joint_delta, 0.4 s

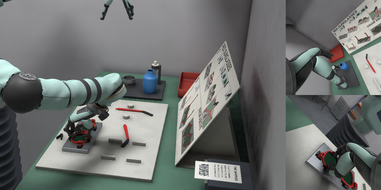R joints 61 60 -65 90 148 -116 -80, 402 -256 849, 0 0 -100, -93 38 0, 8, tips 14 25 88, 15 54 89, 5 37 58. L joints 107 43 -67 90 105 -107 104, 557 35 1155, 0 0 -100, -100 0 0, 81, tips 13 10 103, 18 -89 104, 3 -90 105. Torso joints 246. Base. Camera 370 -1304 1472, 19 89 -41, 98 -20 3

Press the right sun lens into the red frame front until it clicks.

R511513499520512497515501t500498503i499501503m500500497 L503502500504503498503500 B500500500
